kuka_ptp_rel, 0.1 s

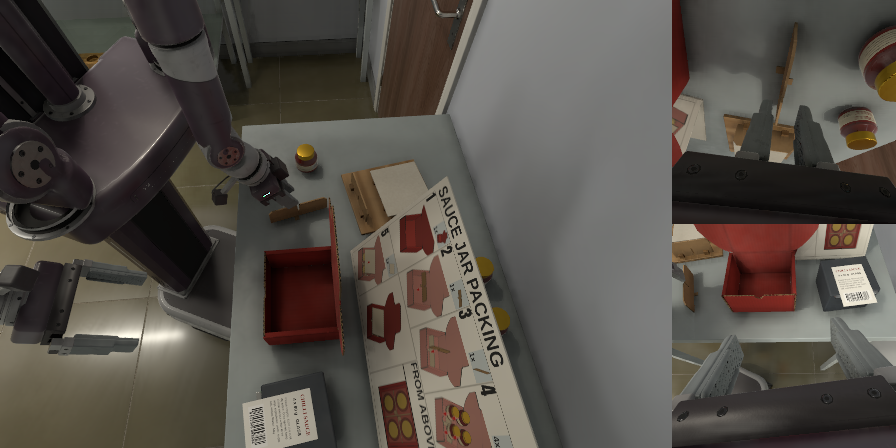R joints 80 0 40 138 73 51 -6, 247 -288 221, 70 33 -63, 51 -85 12, 94. L joints -44 22 44 108 96 -25 -15, 334 51 86, 32 27 -91, -62 79 1, 26. Torso joints 771. Base. Camera 572 -323 734, -16 46 -87, 94 33 1

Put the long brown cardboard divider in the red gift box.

L: PTP_REL {A1 1.04, A2 1.29, A3 1.68, A4 -2.38, A5 -2.34, A6 0.11, A7 1.43}
